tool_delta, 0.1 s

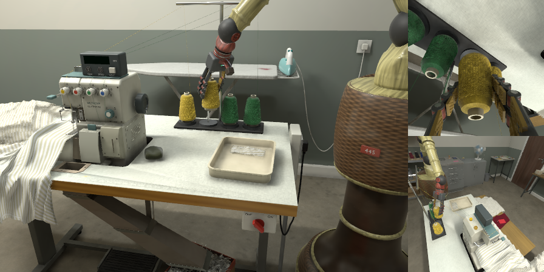R 21 314 1264, -24 87 43, -88 -1 -48, 62. Base. Camera 1246, 0 38 93, 100 1 0

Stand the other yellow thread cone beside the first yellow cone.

R466487520502499502488 B500500500
